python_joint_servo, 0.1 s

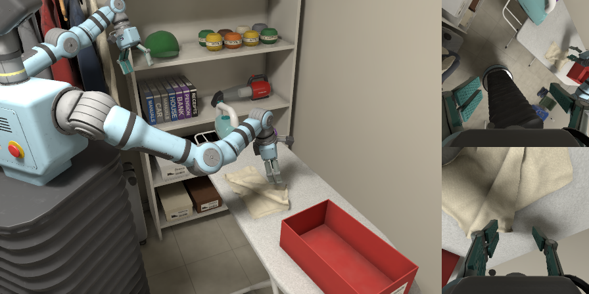R joints 34 43 64 29 -89 -127, 455 -542 948, 21 -19 -96, 94 32 14, 66. L joints 100 -13 17 25 -114 15, 520 17 1236, -8 -34 -94, -12 -93 35, 120. Torso joints 428. Camera -481 -766 1624, 78 36 -52, 40 -92 -3
right.servo_j([0.601, 0.743, 1.113, 0.499, -1.549, -2.212])
right.gripper.move(0.066)
left.servo_j([1.738, -0.219, 0.288, 0.439, -1.990, 0.267])
left.gripper.move(0.120)
torso.move(0.428)

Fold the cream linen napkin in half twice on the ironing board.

right.servo_j([0.605, 0.743, 1.073, 0.450, -1.483, -2.385])
right.gripper.move(0.063)
left.servo_j([1.737, -0.219, 0.290, 0.439, -1.992, 0.268])
